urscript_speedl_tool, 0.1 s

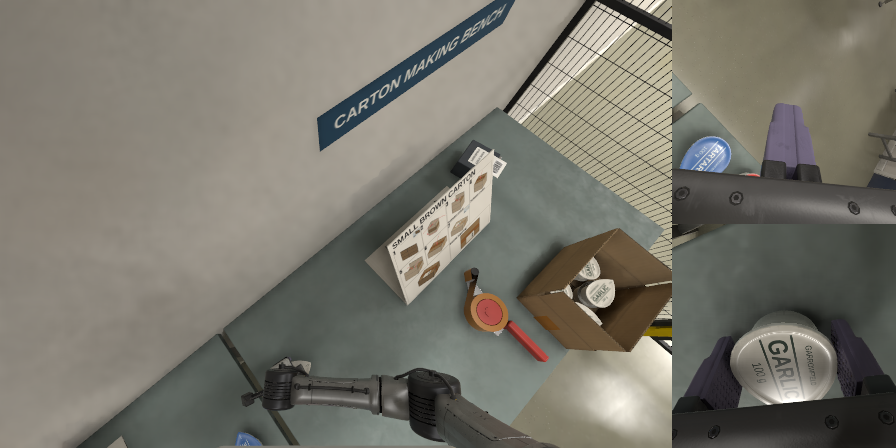R -125 883 -116, 0 100 0, -54 0 84, 73. L 82 668 -576, 58 68 -45, -14 -46 -88, 0. Base. Head 0 69. Camera 1765, 0 93 36, 100 0 0

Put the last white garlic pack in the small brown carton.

speedl(in_tool([0.000, 0.000, 0.000, 0.00, 0.00, 0.00]), a=5) # right
rq_move(91) # right
speedl(in_tool([0.000, 0.000, 0.000, 0.00, 0.00, 0.00]), a=5) # left
rq_move(254) # left
set_base([0.000, 0.000, 0.00])
set_head([0.00, 0.00])
